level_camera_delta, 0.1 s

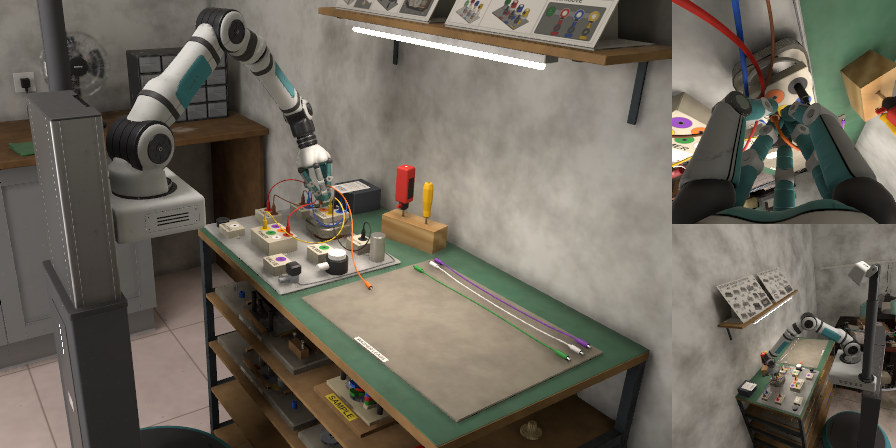R -19 685 1889, 32 92 -24, 65 -40 -65, 12, tips 0 -25 147, 11 -6 147, 6 5 150, -5 8 151, -8 -3 151. Base. Camera 817, 1 38 92, 100 -2 0

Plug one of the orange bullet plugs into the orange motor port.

R500500500500500500523t500533478i461515460m469461452r530456450l549516451 B500500500
